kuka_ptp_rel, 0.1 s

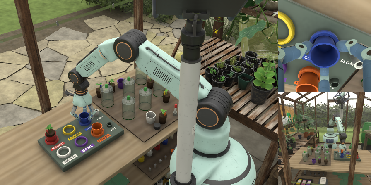R joints -18 56 75 -2 45 117, 578 187 77, 0 0 -100, -13 -99 0, 45, tips 0 -31 146, 27 15 146, -25 14 146. Torso joints 320. Base. Camera -423 753 1076, 58 -55 -60, -68 -73 1

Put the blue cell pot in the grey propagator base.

GRIP(44.4)
SET_thumb({thumb_x 0.0, thumb_y -5.1, thumb_z 1.1})
SET_index({index_x 5.6, index_y 4.5, index_z 1.5})
SET_middle({middle_x -6.6, middle_y 4.5, middle_z 1.6})
